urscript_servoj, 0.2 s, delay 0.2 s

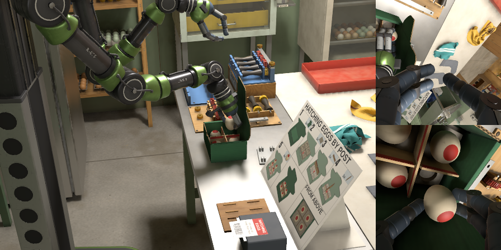R joints -39 30 57 -27 -71 -71, 588 177 99, 15 43 -89, -58 77 27, 36, tips 0 -26 145, 12 26 146, -12 28 147. L joints 9 -1 139 -5 -63 -153, 561 280 400, 63 -11 -77, 71 49 51, 11, tips 0 15 145, 12 -14 147, -12 -14 147. Torso joints 742. Base. Camera 505 -1558 1051, -4 87 -48, 100 2 -4
servoj([-0.6882, 0.5181, 0.9894, -0.4797, -1.2332, -1.2464]) # right
rq_move(182) # right
set_thumb([0.000, -0.026, 0.145]) # right
set_index([0.012, 0.026, 0.146]) # right
set_middle([-0.012, 0.028, 0.147]) # right
servoj([0.1638, -0.0134, 2.4183, -0.0832, -1.0979, -2.6762]) # left
rq_move(232) # left
set_thumb([0.000, 0.015, 0.145]) # left
set_index([0.012, -0.014, 0.147]) # left
set_middle([-0.012, -0.014, 0.147]) # left
set_torso([0.742])
set_base([0.000, 0.000, 0.0000])

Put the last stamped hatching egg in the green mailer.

servoj([-0.6954, 0.5269, 0.9678, -0.4991, -1.2204, -1.2498]) # right
rq_move(212) # right
set_thumb([0.000, -0.018, 0.143]) # right
set_index([0.012, 0.020, 0.144]) # right
set_middle([-0.012, 0.021, 0.145]) # right
servoj([0.1645, -0.0132, 2.4178, -0.0819, -1.0977, -2.6767]) # left
set_thumb([0.000, 0.014, 0.145]) # left
set_index([0.012, -0.013, 0.147]) # left
set_middle([-0.012, -0.013, 0.147]) # left
